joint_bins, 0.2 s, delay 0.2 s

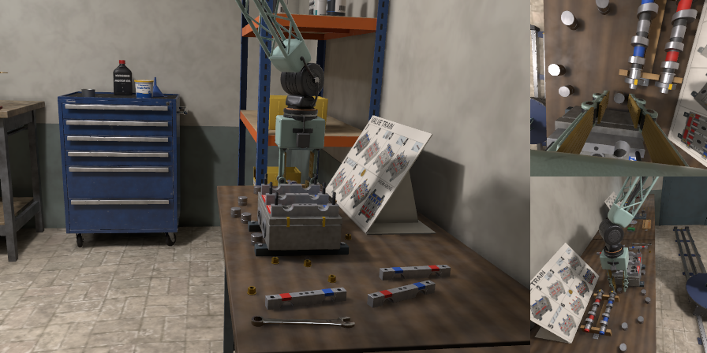R joints 58 64 76 0 40 -58, 530 -793 48, 0 0 -100, 0 -100 0, 48. Torso joints 224. Base. Camera -716 -543 427, 96 -13 -23, -12 -99 3

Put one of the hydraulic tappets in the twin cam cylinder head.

128 128 128 128 128 128 70 128 128 128 128
